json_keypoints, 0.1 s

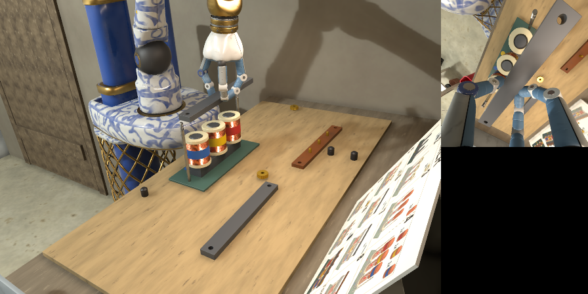R 441 -81 204, -13 -3 -99, 97 18 -13, 23, tips 0 -27 146, 3 15 140, -8 15 140. Base. Camera 1045 -655 498, -66 60 -46, 70 71 -9
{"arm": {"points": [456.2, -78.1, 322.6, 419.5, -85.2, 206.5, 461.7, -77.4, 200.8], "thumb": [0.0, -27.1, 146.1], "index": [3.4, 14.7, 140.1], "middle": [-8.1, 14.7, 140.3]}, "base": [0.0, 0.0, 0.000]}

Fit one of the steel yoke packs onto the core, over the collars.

{"arm": {"points": [440.5, -76.1, 320.5, 412.8, -84.6, 203.2, 440.5, -79.1, 199.7], "thumb": [0.0, 2.4, 131.1], "index": [-8.6, -5.3, 126.2], "middle": [4.8, -2.6, 128.6]}, "base": [0.0, 0.1, 0.000]}
